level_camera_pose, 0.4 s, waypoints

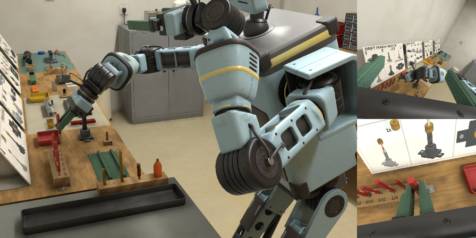R -382 498 1318, -65 72 -24, -37 -2 93, 10. L -66 123 1046, -77 7 64, 63 -15 77, 110. Base. Camera 618, 0 34 94, 100 0 0
R405624579435572476463498593010 L484531512423507564563485577110 B500500500

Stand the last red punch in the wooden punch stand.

R398628577435571475465500594000 L484531511423507564562485577110
